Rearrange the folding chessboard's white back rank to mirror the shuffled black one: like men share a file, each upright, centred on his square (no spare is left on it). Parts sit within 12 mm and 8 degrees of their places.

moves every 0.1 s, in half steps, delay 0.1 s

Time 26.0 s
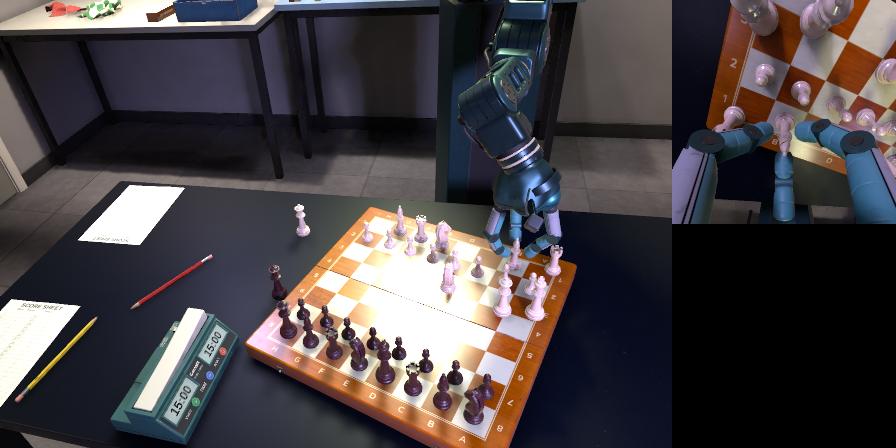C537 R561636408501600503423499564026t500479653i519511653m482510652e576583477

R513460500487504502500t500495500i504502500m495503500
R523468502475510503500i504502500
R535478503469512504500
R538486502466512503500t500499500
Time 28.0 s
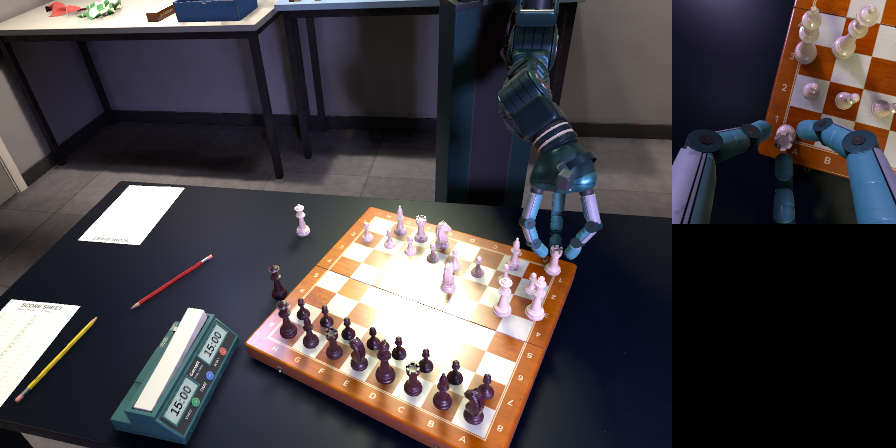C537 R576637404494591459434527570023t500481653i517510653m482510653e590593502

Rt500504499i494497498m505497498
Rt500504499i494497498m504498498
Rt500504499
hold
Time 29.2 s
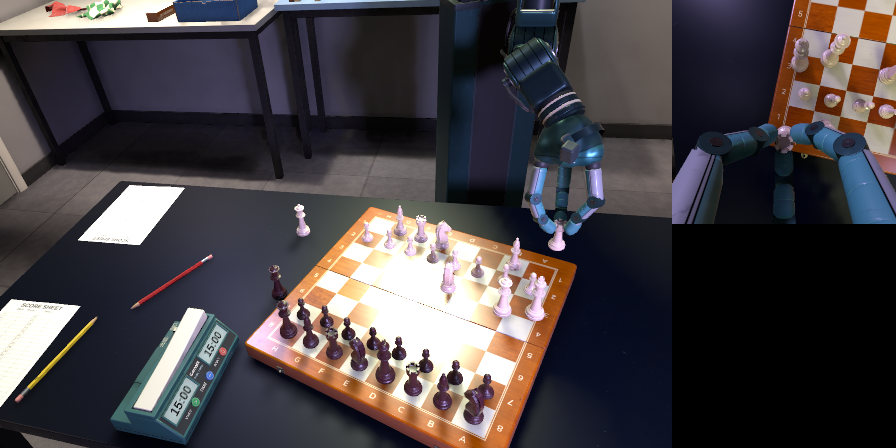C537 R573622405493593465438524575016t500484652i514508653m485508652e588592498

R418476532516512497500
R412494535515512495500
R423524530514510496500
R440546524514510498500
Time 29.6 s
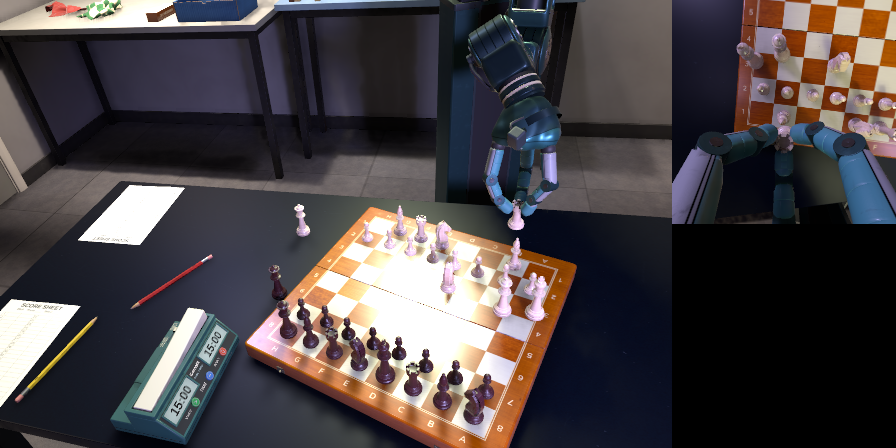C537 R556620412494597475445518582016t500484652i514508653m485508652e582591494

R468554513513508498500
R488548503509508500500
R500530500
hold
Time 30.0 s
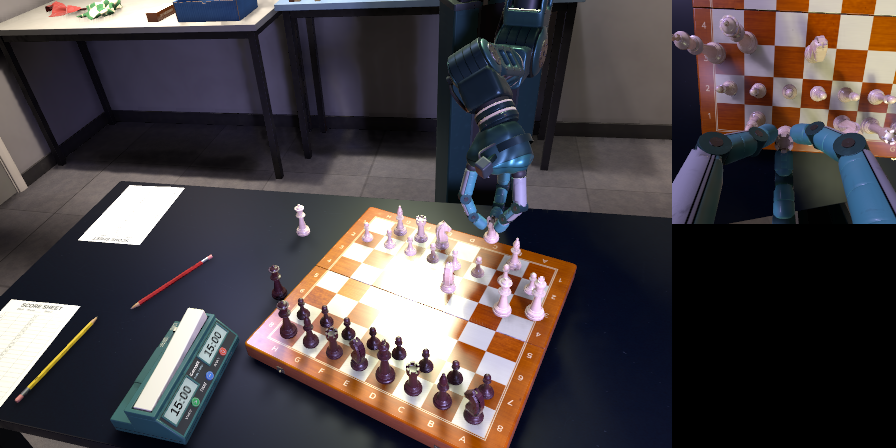C537 R552630414493598482450512586016t500484652i514508653m485508652e581590494

hold
hold
R499514498489500505500i495499498
R499526498478500510500
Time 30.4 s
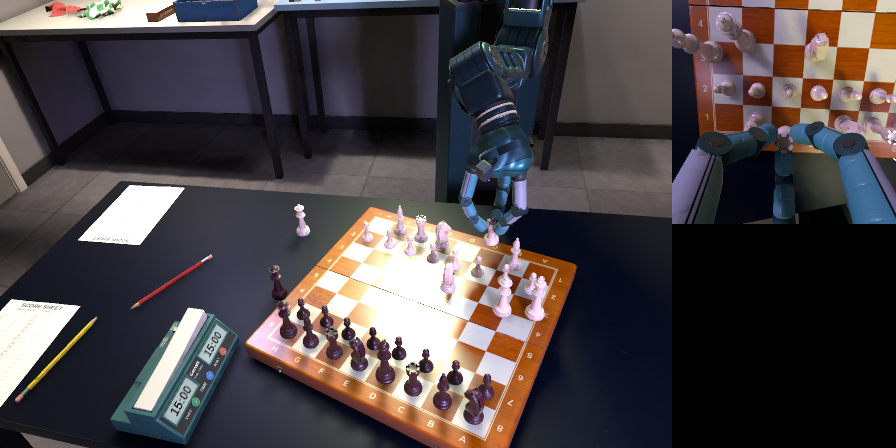C537 R552631413492598479450514585016t500484652i514508653m485508652e582591495

R502532504473500513500i495499498m503498499
R503526505475500512500i497499498m502498499
R503520505484500508500t500501500i499500500m501499500
R501514502493500503500t500499500i501500500m499500500
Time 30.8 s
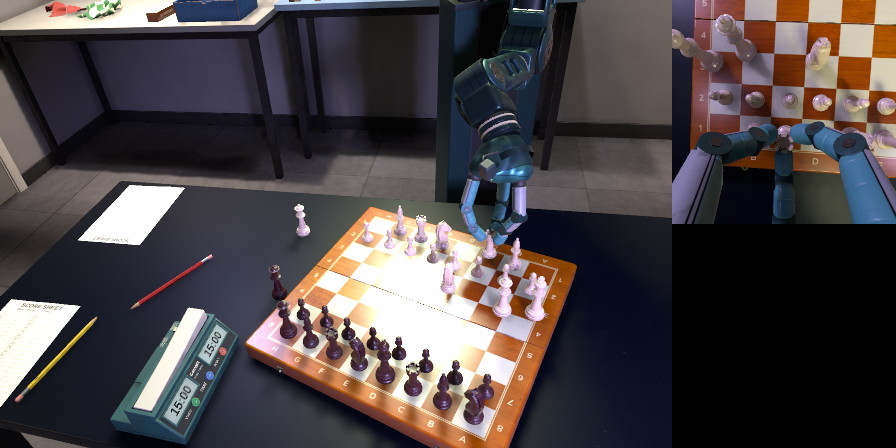C537 R552636414485592464448523582016t500484653i514508652m485508652e587593504

R499508498t500498500i501501500m499501500
R499506498t500498500i502501500m498501500
Rt500497500i502501500m497501500
Rt500494500i505503500m495503500
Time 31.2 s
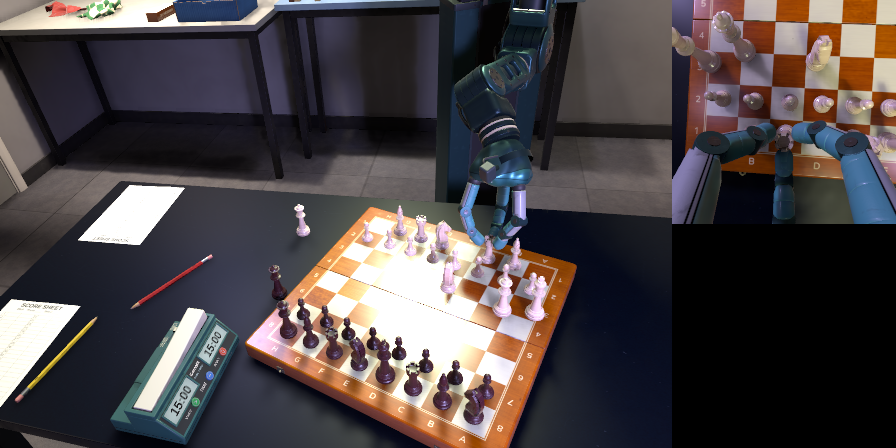C537 R552637413484592464448524582021t500481653i516509653m483510652e588593505

Ri505503500m496502500
hold
R500496500
R500478500501498502500
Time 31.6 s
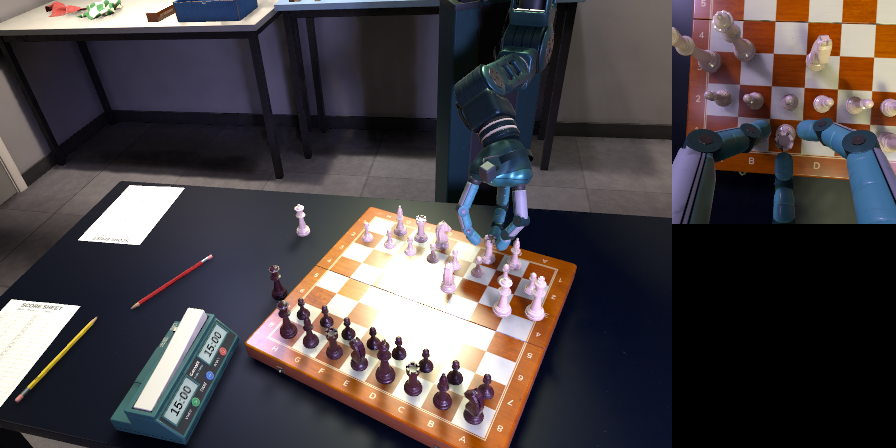C537 R552637414484592464448524582031t500476653i521512653m480512652e588593505

R497460499501492502500t500497500i502501500m498501501
R490456494501480506500t500495500i504502500m496502501
R481464489501470511500t500496500m496502500
R474478482502464514500
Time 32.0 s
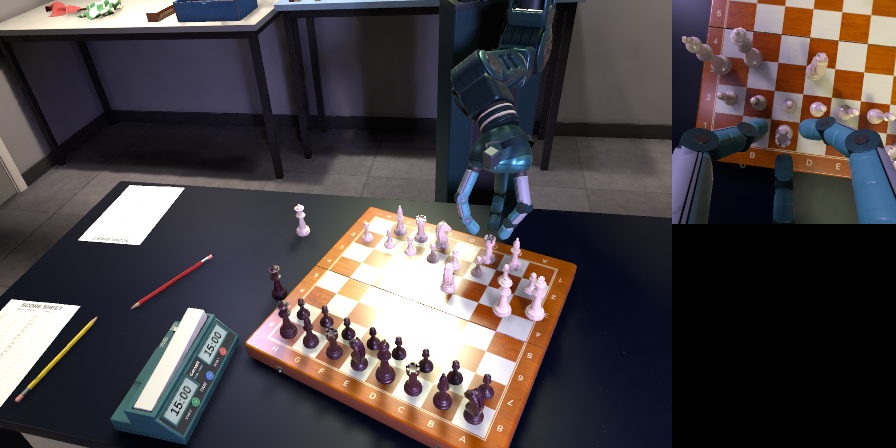C537 R551630413485591462440522577037t500473653i523513653m477513653e586593503

R467488478502462514500
R465496477504460514500
R463498478504460514500
R463500478502462513500
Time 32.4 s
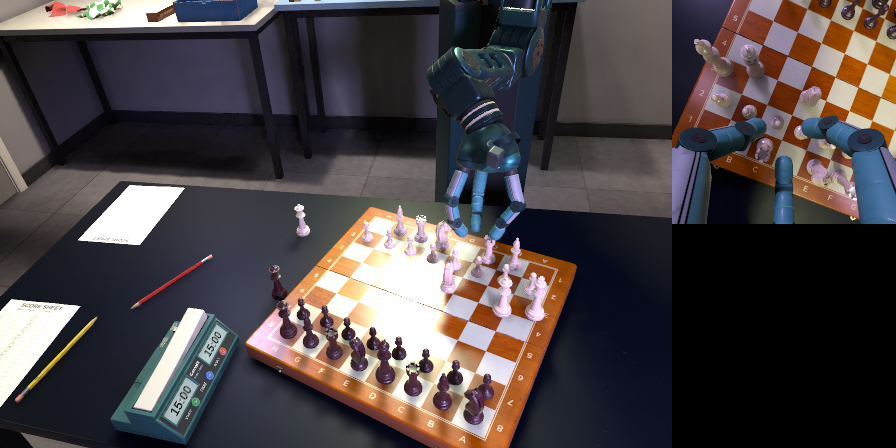C537 R543628408486591460417512555040t500472653i525514653m476514652e577589492

R466500479502462513500
R466500479502462514500
R465502477502462514500
R469510477504464514500
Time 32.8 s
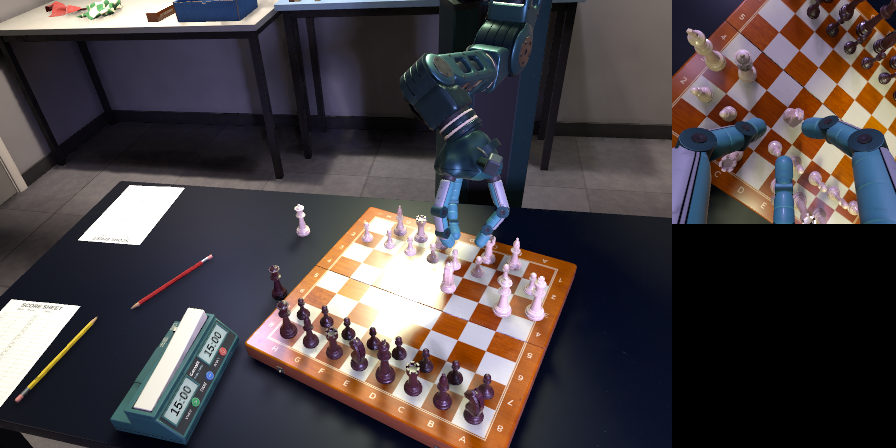C537 R536628403489590457405502530040t500472653i525514653m476514652e568584484

R475516481503466512500
R486512489502478508500
R494504496
R500500500
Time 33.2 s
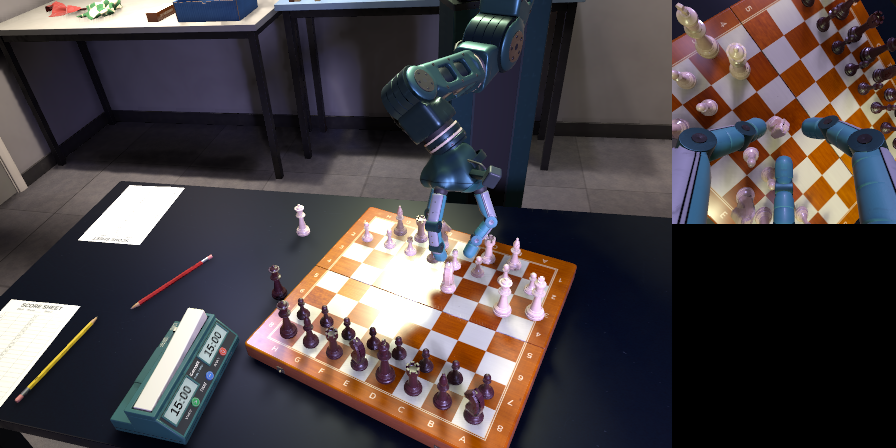C537 R533630401490590457401496514040t500472653i525514653m476514652e563580479

hold
R502502499
R499516494
R498532490
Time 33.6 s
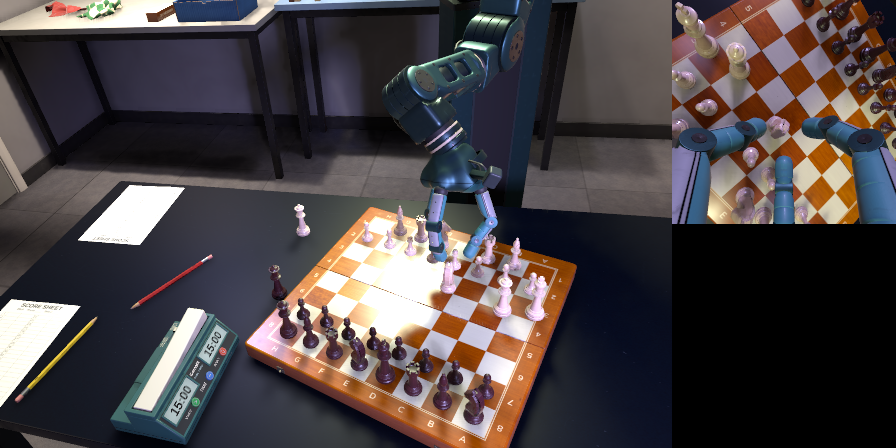C537 R533631400490590457401496515040t500472653i525514653m476514652e563580478

R497536488
R497530488t500503500i497498500m502499500
R498522492t500509500i492495500m507496500
R500514496t500512500i489494500m510494500
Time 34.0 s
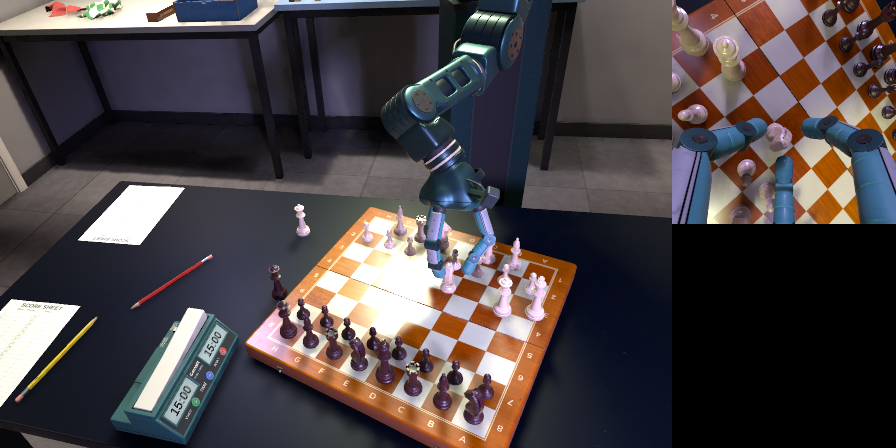C537 R532638398490590457401496515034t500475653i522513653m478513652e562578476

R501506497t500512500i489494500m510494500
Rt500506500i494497500m505497500
R500500500t500504500i496498499m505497500
Rt500503498i495497497m504498498
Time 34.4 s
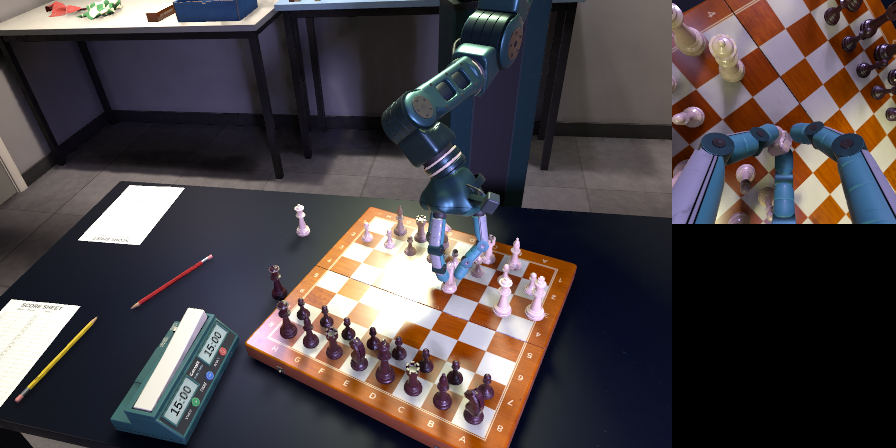C537 R532639398490590457401496515016t500485653i514508654m485509653e562578476

Rt500504498m504497497
hold
hold
R503474501502500499500
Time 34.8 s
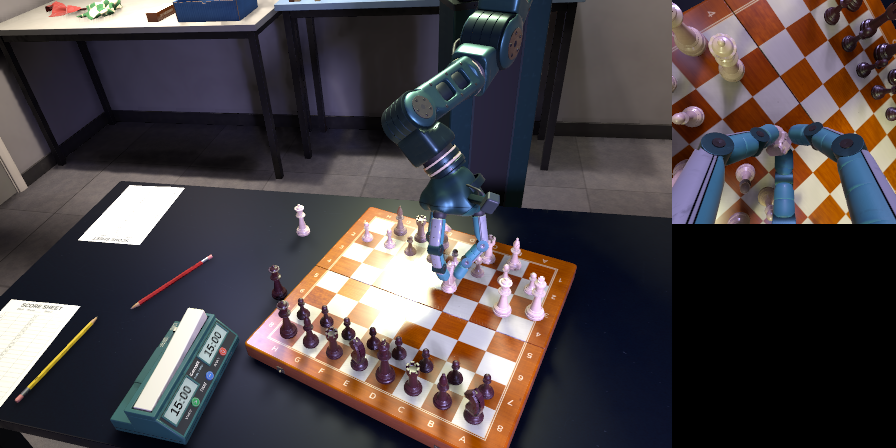C537 R532639398490590457401496515013t500485653i512507652m486508652e562578476

R511450499504502498500
R540436501512508497500t500503498i499499499
R571442506521512492500
R597462509525514492500
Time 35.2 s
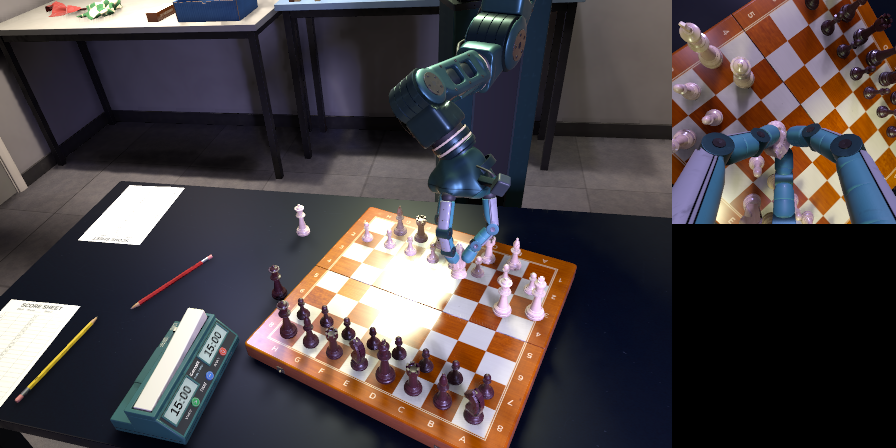C537 R540628398491593465402498519011t500486652i510506651m486508652e566579476

R608486509525516492500
R615502510526516490500
R608508509524514491500
R581520508521512492500t500503499i500500501m503497499
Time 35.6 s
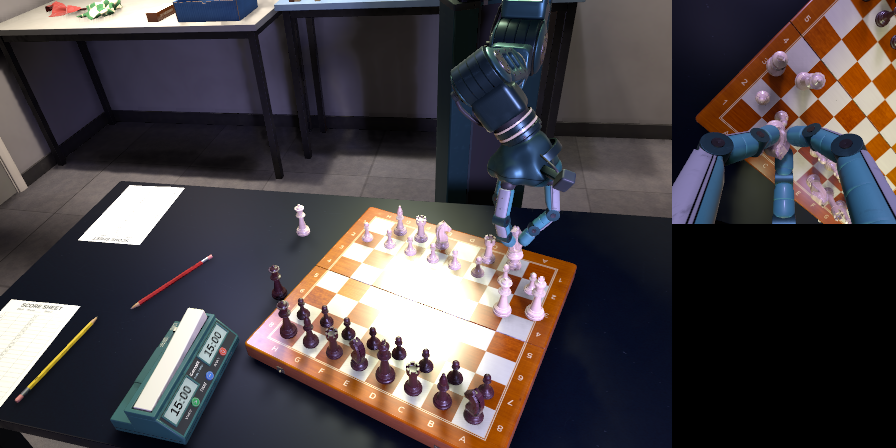C537 R562627401494598483404499529011t500486652i511506651m486508652e576582475

R551530505515510495500m503497499
R523524502509506496500i498499499m503497499
R509510500m503497498
Rm503497498
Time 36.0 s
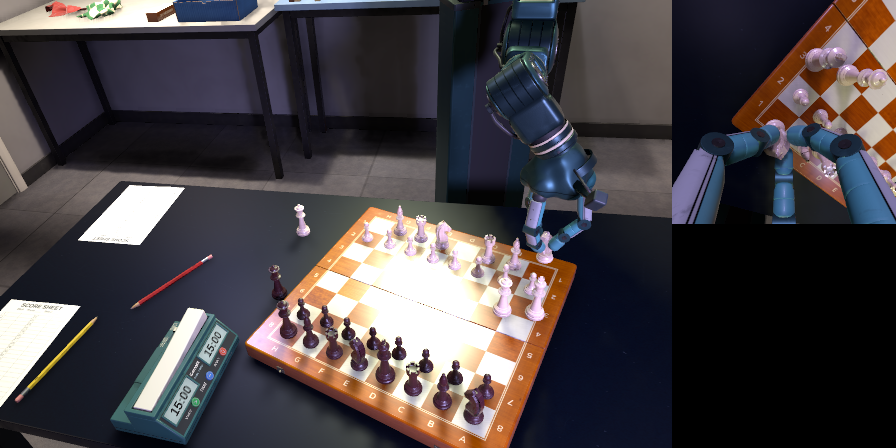C537 R569631402496599491406499534011t500486652i510506652m486508652e579582474

Rm503497498
R499502498m502497499
R496514495502500508500i499500500m502497499
R495526494503500516500m502497499
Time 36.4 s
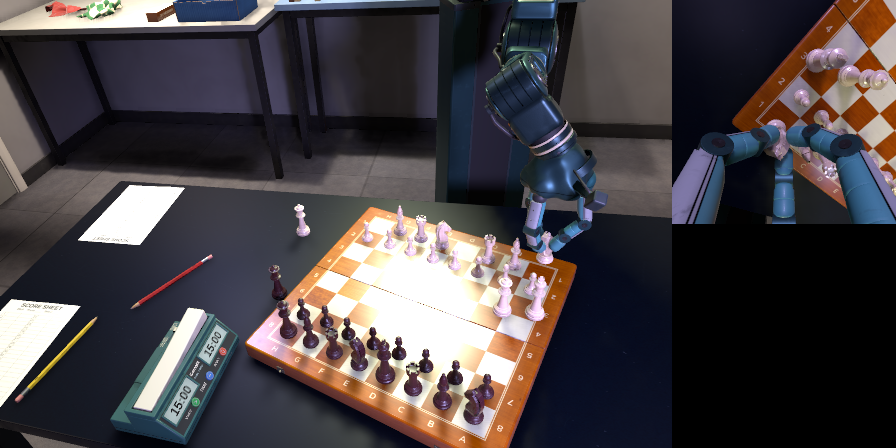C537 R569632401494599491406497534011t500486652i510506651m486508652e579582474

R497530495502500514500m503497498
R501526497t500502499m502497499
R500518500t500501500i499500500m501499500
R498510501t500499500i501500500m499500500
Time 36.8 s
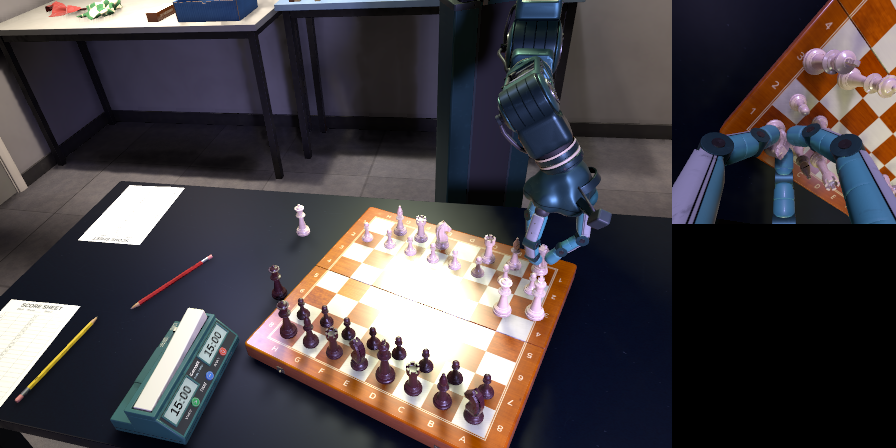C537 R569637400488599492406491534012t500486652i510506652m486508652e580582474

R498506501t500499500i501501500m499501500
R500504500t500498500i502501500m498501500
Rt500497500i503502500m498501500
Rt500494500i506504500m495503500
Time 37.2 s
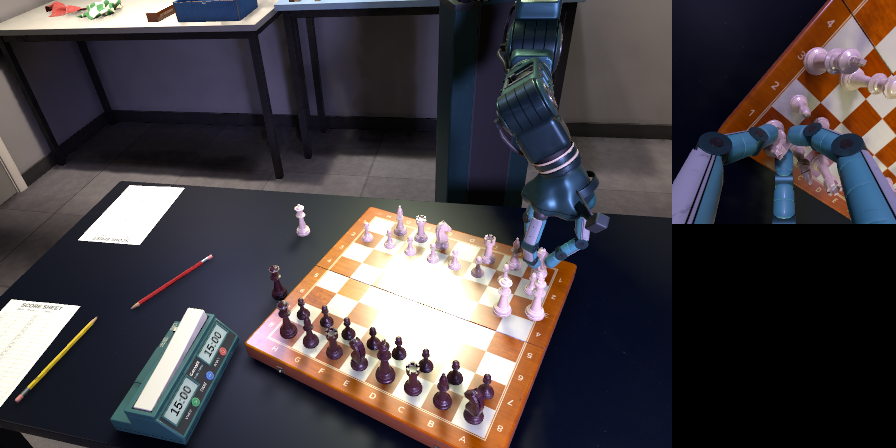C537 R568638401488599492406491534016t500483653i512507652m484509653e580582474

Rt500494500i507504501
hold
Rt500498500i504502501
R500496500t500499500i502501500
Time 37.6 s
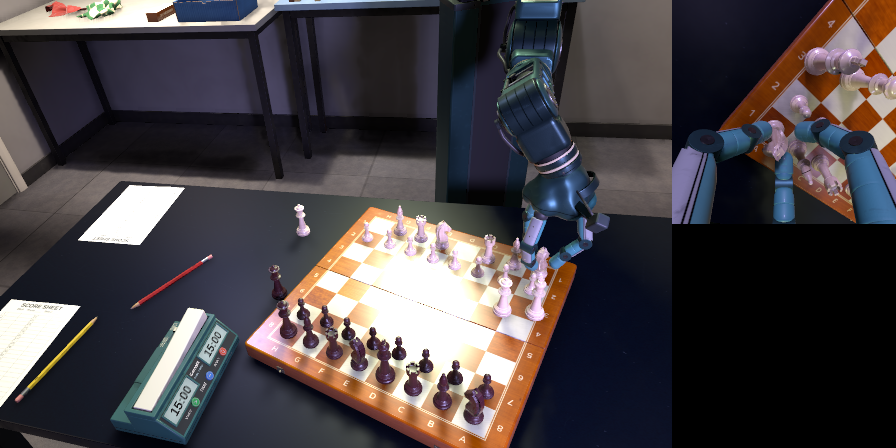C537 R568638401488599492406491534028t500477653i519511652m480512653e580582474

R500476500497500499500
R498454496494504501500t500498500i502501500m498501500
R495442485483510501500t500498500i502501500
R492446473473516504500t500498500i502501500
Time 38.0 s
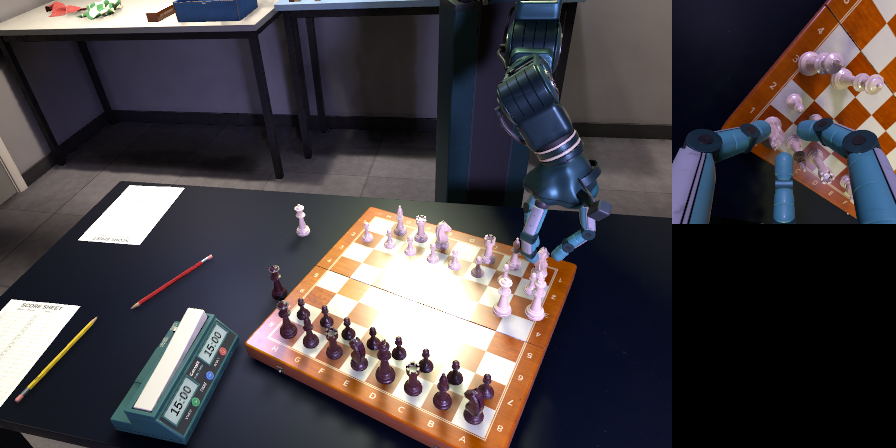C537 R568630399487598486407493537032t500476653i521512652m479512653e580583475

R487462458467520505500
R485476445466522503500
R485490441468520502500
R487498449472516502500
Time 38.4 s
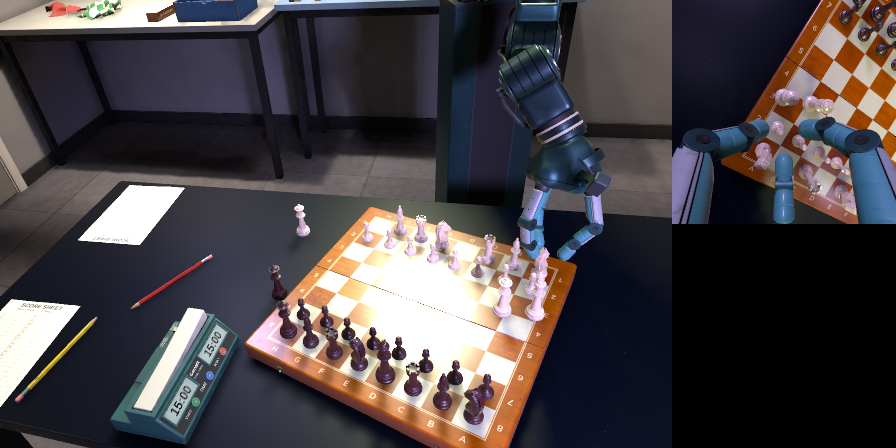C537 R565624388481593467414501551034t500475653i522513652m478513653e581584478

R490502469484510503500
R497500488492504502500
hold
hold
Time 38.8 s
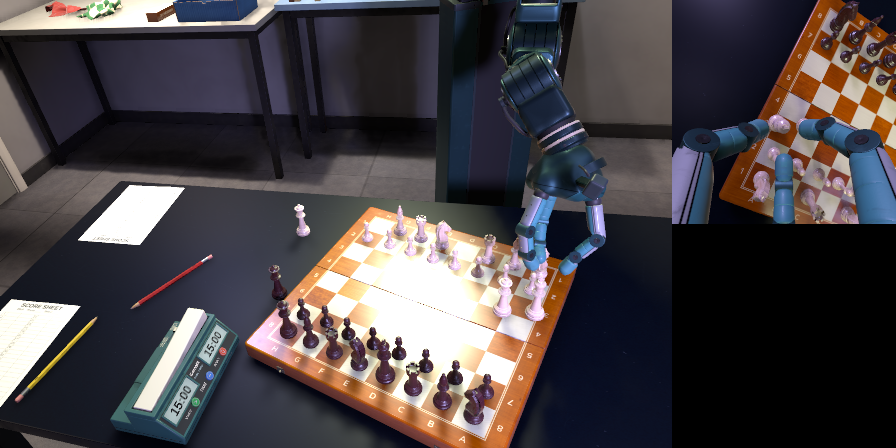C537 R564624384479589461416504555034t500475653i522513652m478513653e582585478

R496520495
R493538490
R492544488
R493536490t500503500i498499500m503498500
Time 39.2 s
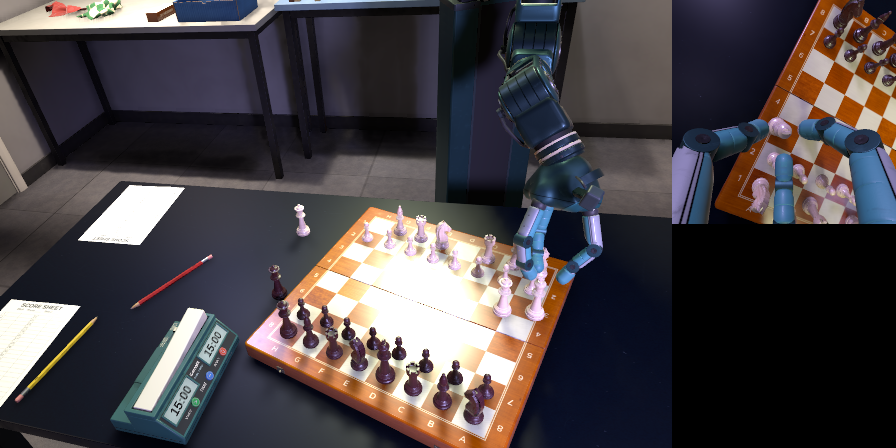C537 R563630382479589461416504555034t500475653i522513652m478513653e581584477

R495526494t500509500i493496500m508496500
R497516495t500512500i490494500m511494500
R498508496t500504499i497498499m503498499
Rt500504498i495497497m506497497
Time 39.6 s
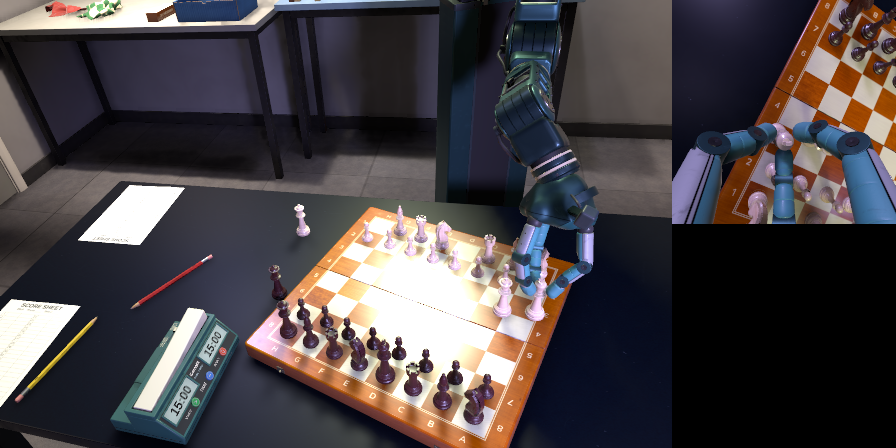C537 R562634381479589461416504555016t500485653i515508653m486508653e581584476

Rt500503499i495497498m505497498
hold
Rt500503499i497498499m502499499
hold
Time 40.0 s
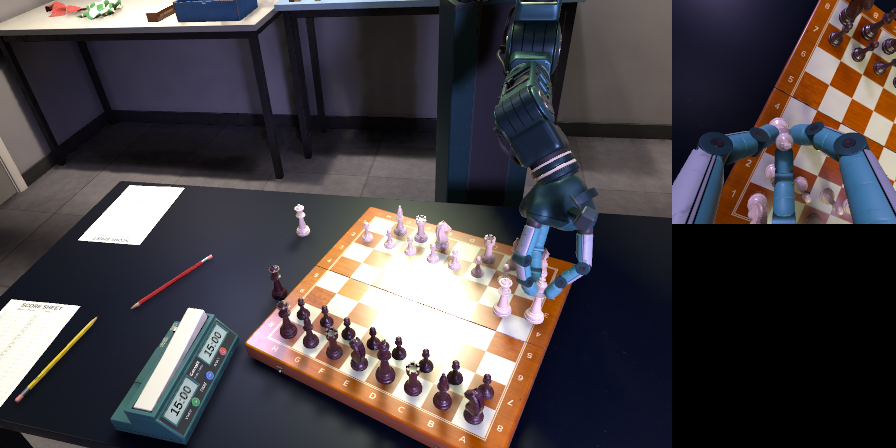C537 R562634381479589460416504555012t500485652i513507652m489507652e581584476

hold
R500478500
R501452502502502499500m502499500
R498424505508510494500
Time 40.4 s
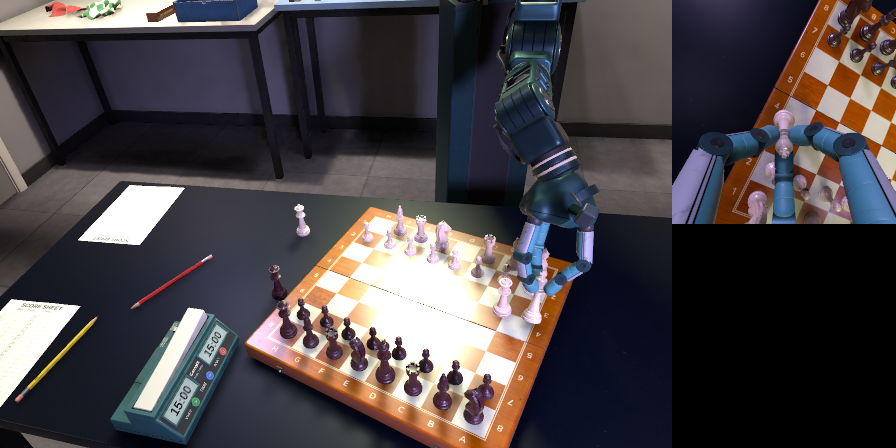C537 R562630381479590461417504555010t500486651i512507651m489506651e581584476

R492414515515518489500
R475432541517522485500
R461468572517522485500
R454490590517520485500
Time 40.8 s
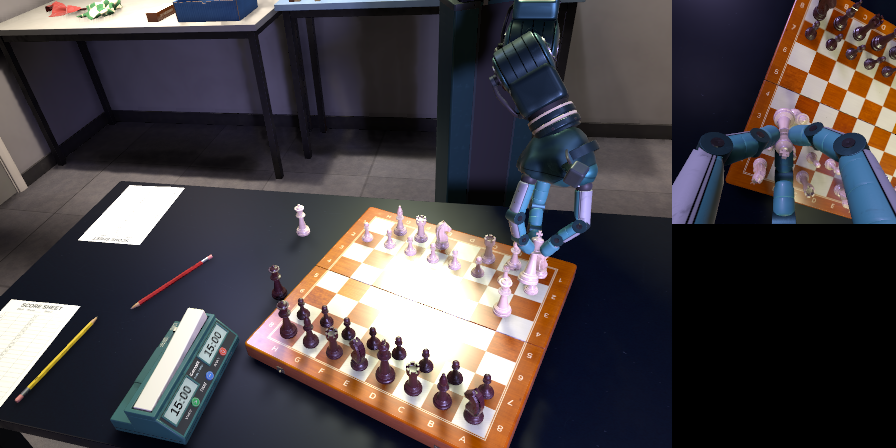C537 R557617390483595473425505566010t500486651i512507651m490506651e578583476

R452496594517520485500
R452500594519522484500
R452504591519522484500
R459520581520520486500
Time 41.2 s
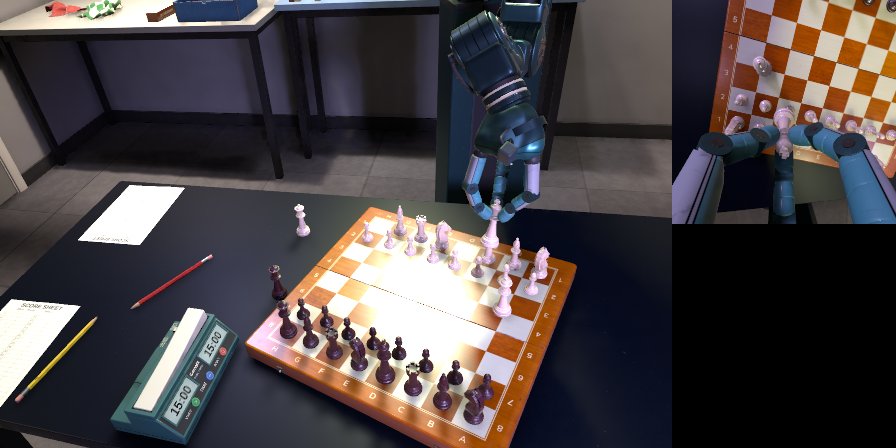C537 R548617409491599487436504577010t500486651i512507651m490506651e574585483

R465538570518520487500
R479550543515518489500
R492546515510512493500
R498532501507506497500
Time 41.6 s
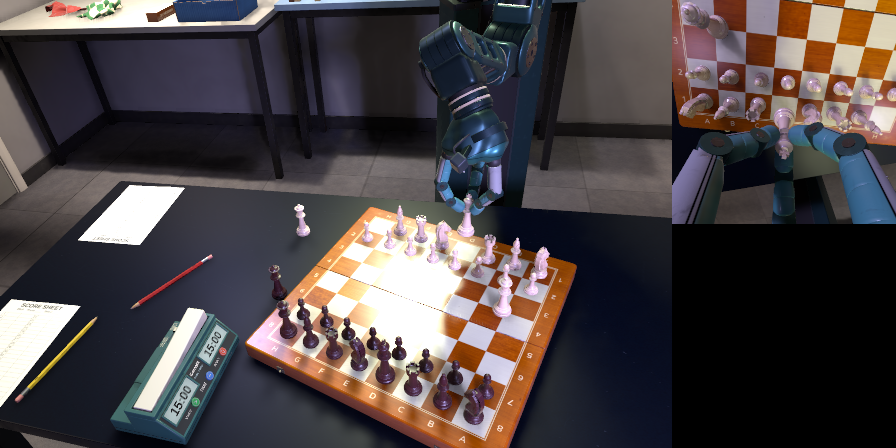C537 R543626419498600497446501584010t500486651i512507651m490506651e573586486

hold
hold
hold
hold
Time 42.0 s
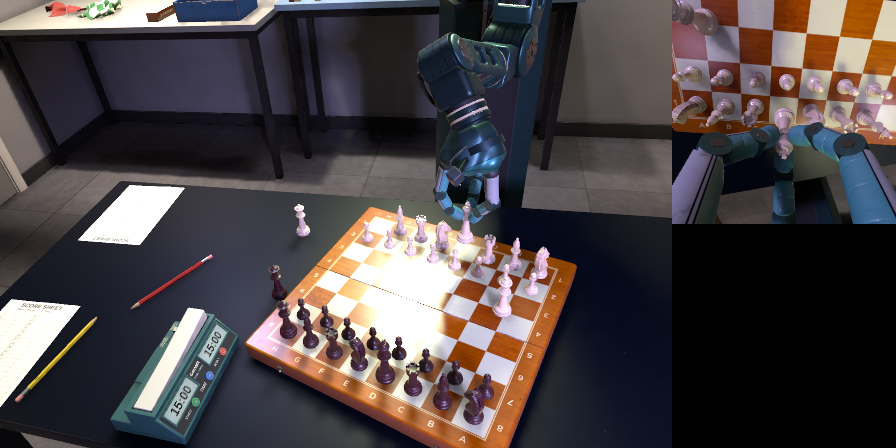C537 R543627419498600499447500585010t500486651i512507651m490506651e573586486

hold
R502514499
R501528497502500499500
R502532499
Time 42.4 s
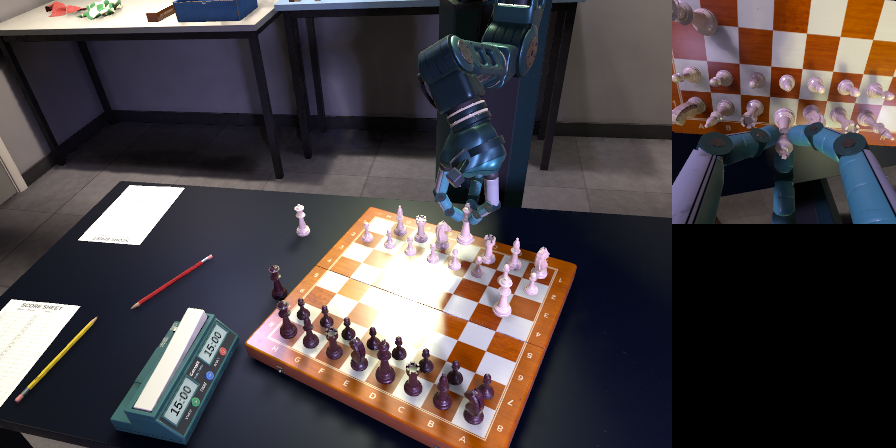C537 R543630419499600500447500585010t500486651i512507651m490506651e573586486

R499524498t500501500i499499500
R500516500i499500500m501500500
R500510500t500499500i501500500m499500500
R501506502i501501500m499501500
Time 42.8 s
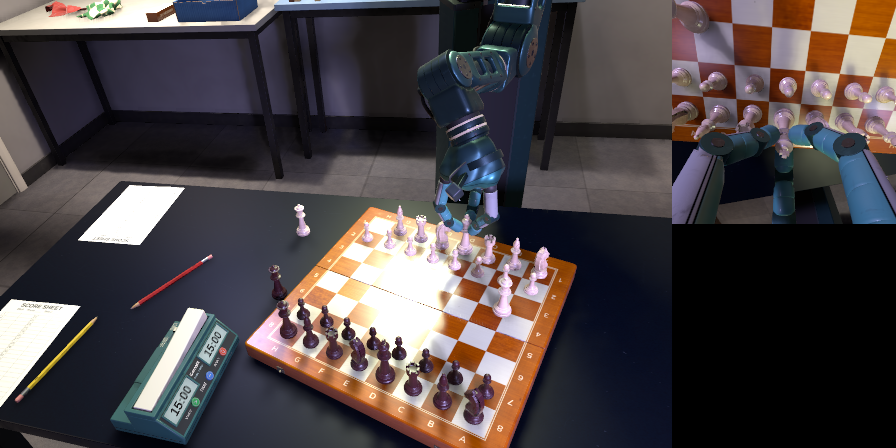C537 R543634419499600500447499585011t500486652i513507652m489506651e573586486

R501504502t500498500i502501500m498501500
Rt500497500i502501500m497502500
Rt500495500i504502500m494503500
Rt500495500i504502500m494503500
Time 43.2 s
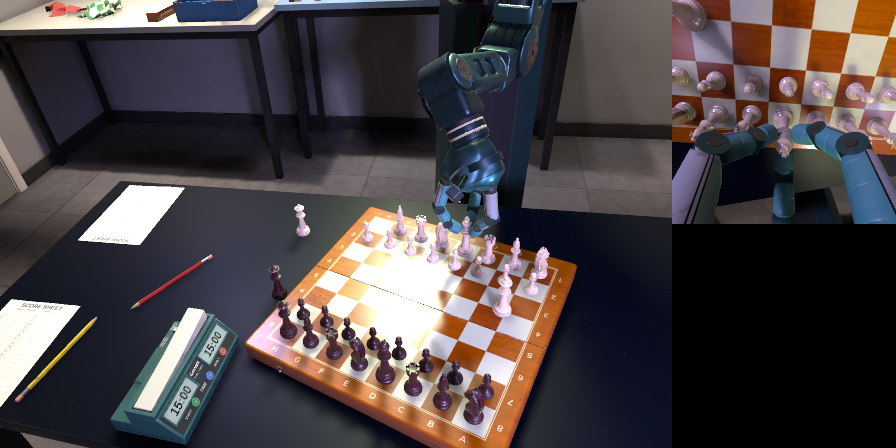C537 R543634419499600500447499585018t500482652i515509651m486508651e574587487

Ri504502501m495503501
R500496500t500498501
R500476500
R502452495496500500500t500496500i503502500m497502500
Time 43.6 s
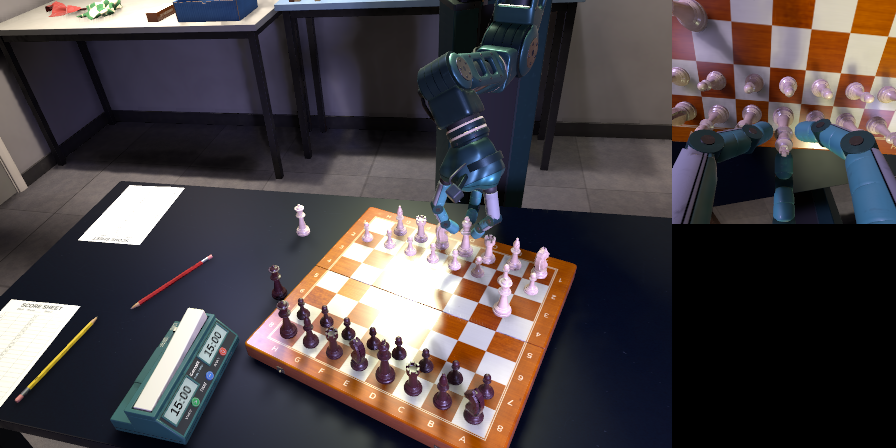C537 R543633419499600500447499585026t500478653i518511652m481511652e573586487

R508440474484500503500t500496500m497502500
R515444448473500508500i503502500
R525466422468500511500
R531488406465500510500
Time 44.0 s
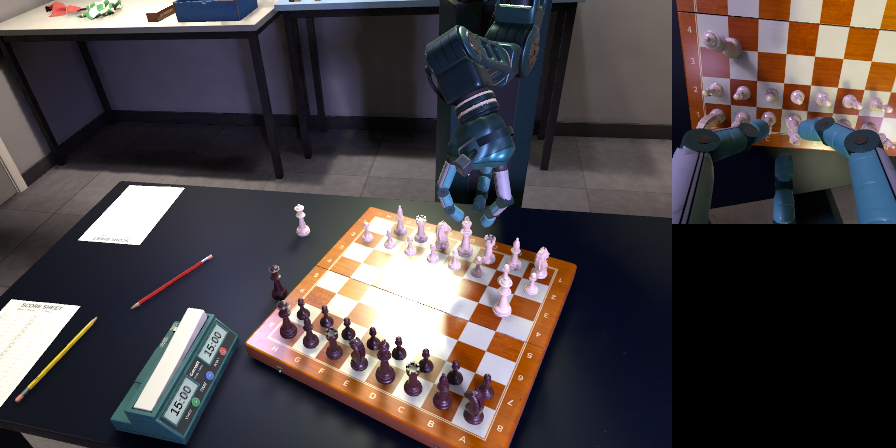C537 R546622409494598484447510584034t500475652i522513652m479512652e575587486

R532502399465502510500
R527510403467502509500
R518522425471500509500
R507532455477500507500
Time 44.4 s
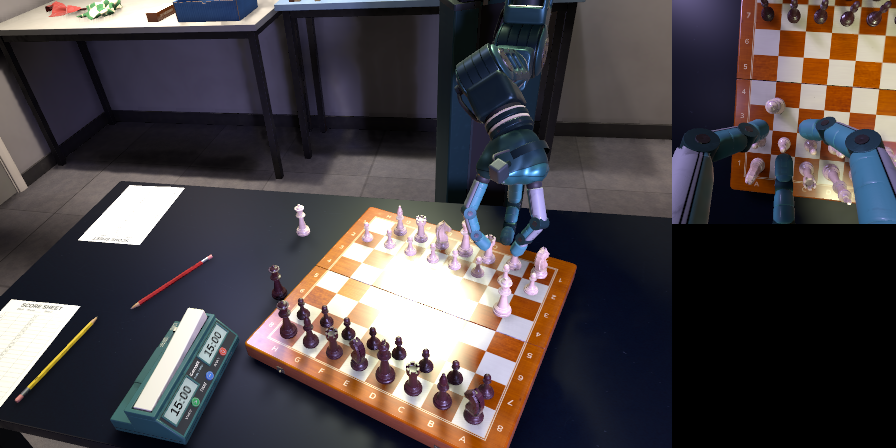C537 R551624390487592463446525580034t500475652i522513652m478512652e578586483

R503526479486500504500
hold
hold
hold
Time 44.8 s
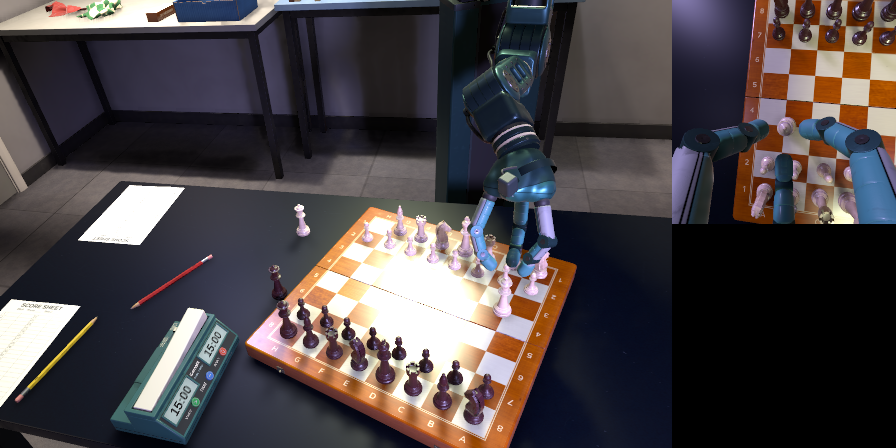C537 R551627387486589458446529579034t500475652i522513652m478512652e579587484

R497516495
R496532491
R495536489
R496530491t500503500i498499500m502499500
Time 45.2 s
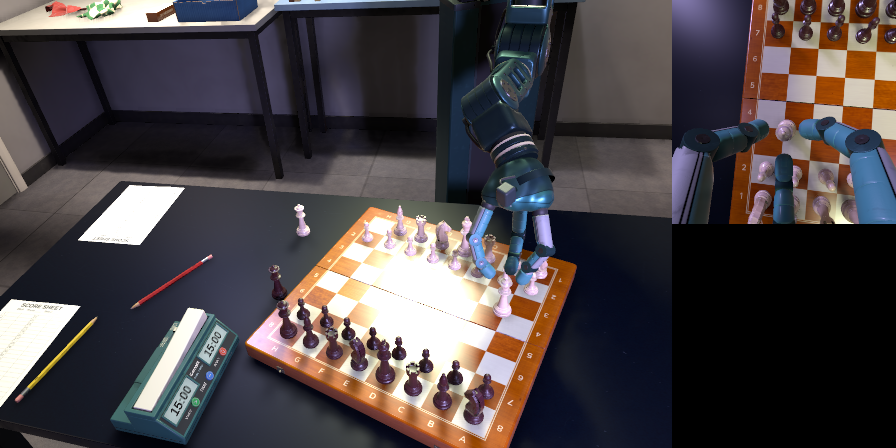C537 R551632385486589458446529579034t500475652i522513652m478512652e578586483

R498522492t500508500i493496500m507496500
R499514494t500512500i490494500m510494500
R498506496t500508500i492496500m507496500
R500502500t500504498i495497498m505497498
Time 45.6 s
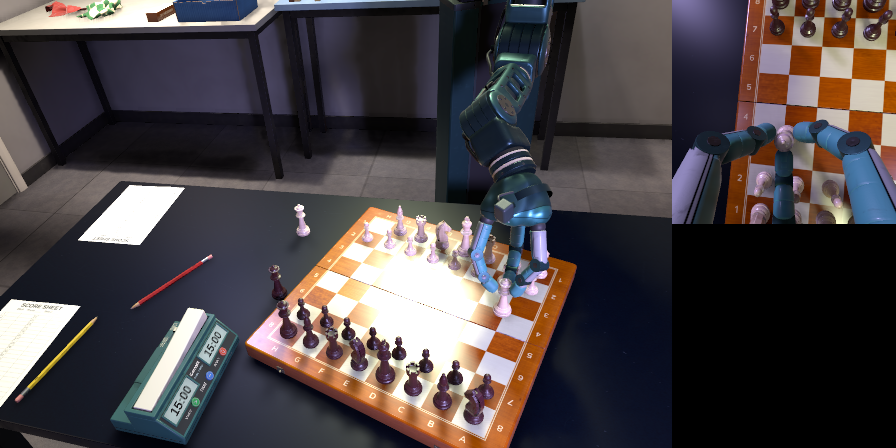C537 R550635384486589458446529579015t500485653i514508653m486508653e578586482

Rt500504498i495497498m505497498
hold
R500500500
hold
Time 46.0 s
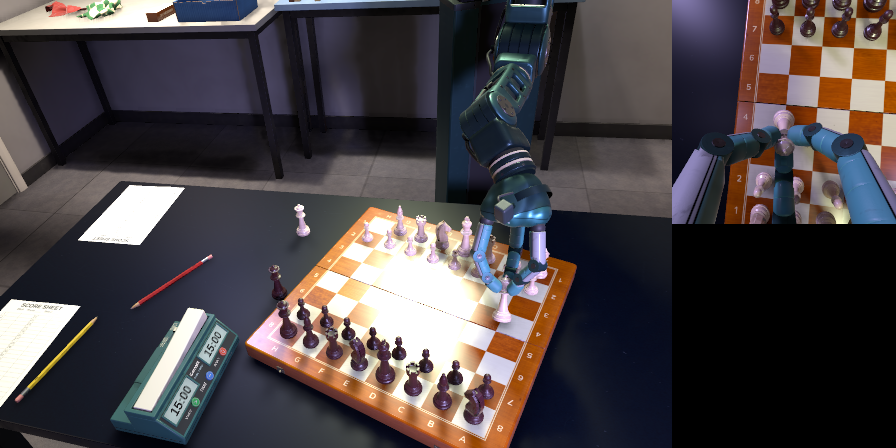C537 R550635384486589458446529579009t500487651i511507652m489506651e578586482

hold
hold
R500474500
R499446503502500499500
R490420511507502497500
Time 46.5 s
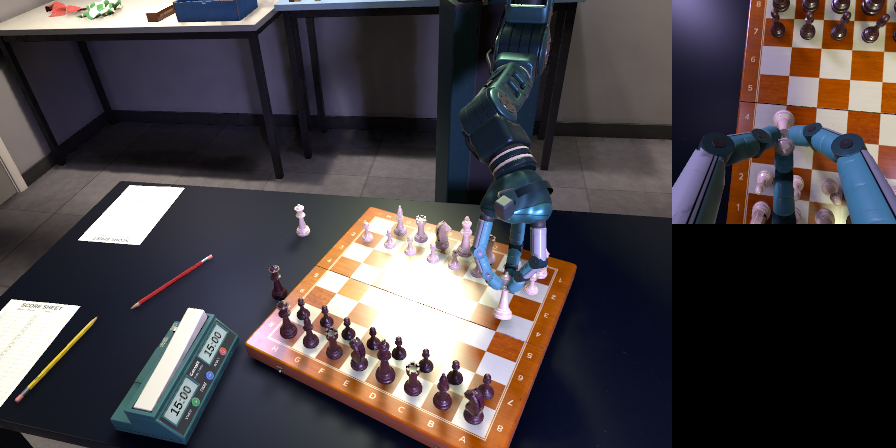C537 R550630384486590458446529579009t500487651i511507652m489506651e578586482

R479412525513504494500
R460432550515504495500
R442464574517504494500
R433488587517504494500
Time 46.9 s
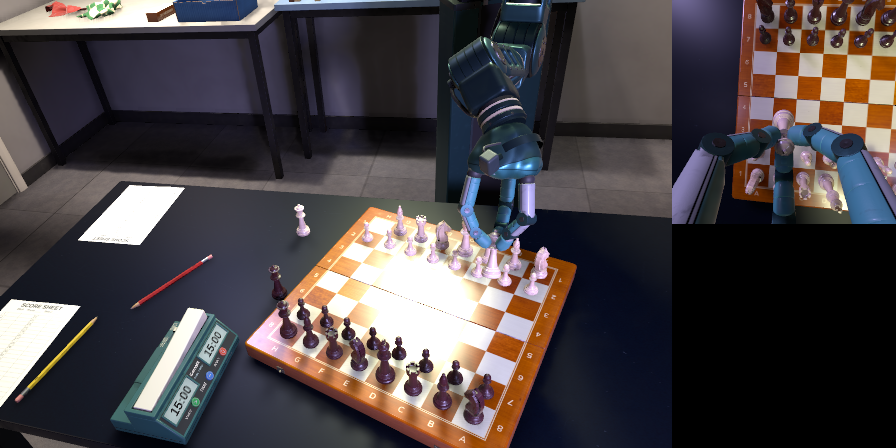C537 R543617394488594467449523583009t500488651i511507652m489506651e574585482

R432496590516504492500
R433500592517504494500
R433500592517504494500
R434500589517504494500
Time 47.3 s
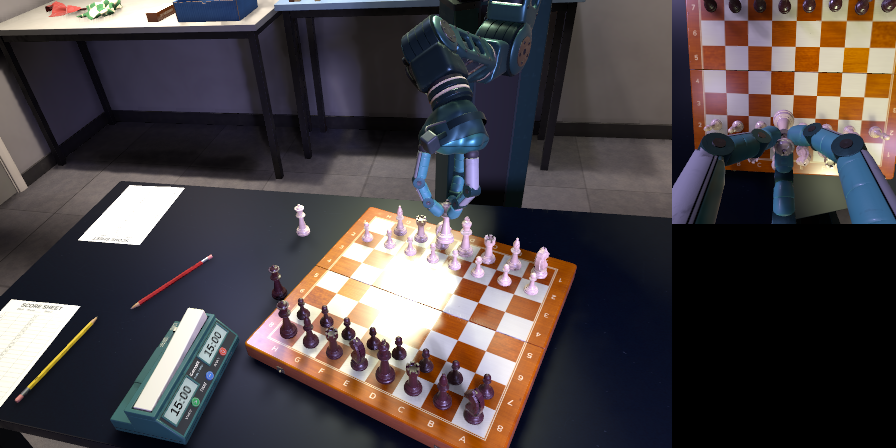C537 R529616413492597477452516586009t500488651i511507652m489506651e568585487

R432500590517504494500
R431500588517504494500
R431504588517504494500
R438522580515504495500
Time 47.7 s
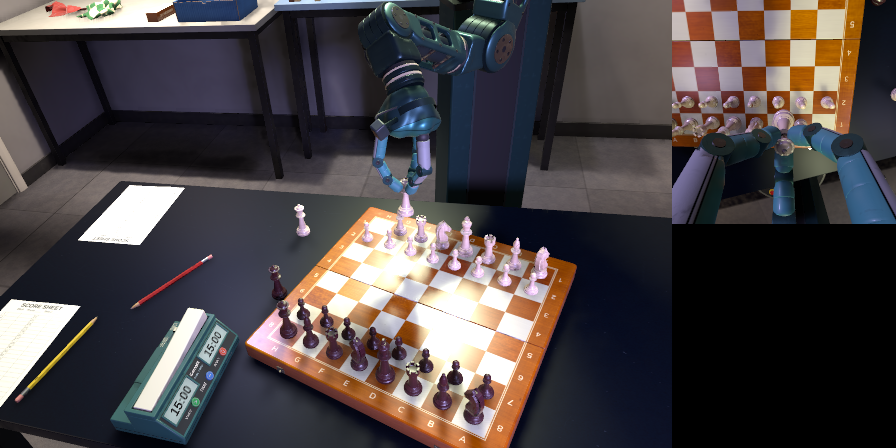C537 R516617431496599488455508589009t500488651i511507652m489506651e561583490

R447542570515504495500
R469554546514504496500
R485552520510502498500
R497534504
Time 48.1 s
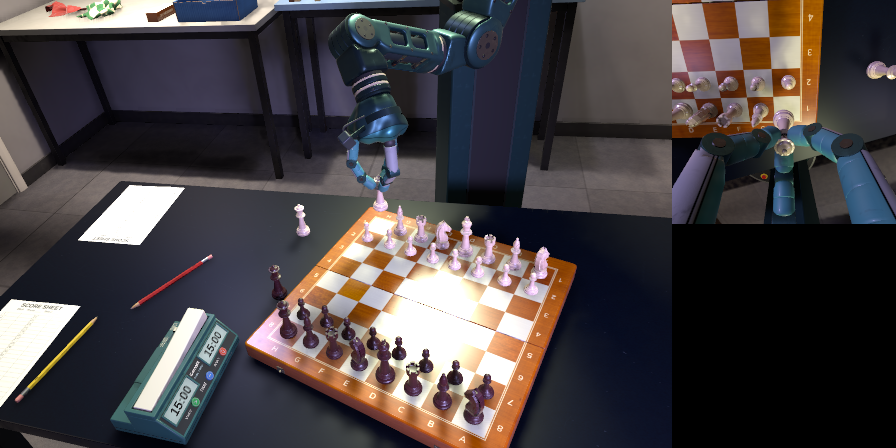C537 R508626442499600497457502590009t500488651i511507652m489506651e557582492

R500512500502500499500
hold
hold
R500514500503500501500
